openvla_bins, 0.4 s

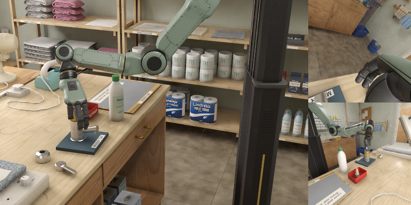R -282 71 1658, 0 92 40, 36 37 -86, 51, tips 20 25 148, 31 96 150, 8 96 150, -14 49 80. Camera 850, 1 -92 -40

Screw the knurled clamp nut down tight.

107 124 138 128 128 128 142 128 123 128 128 128 128 128 128 128 128 128 128
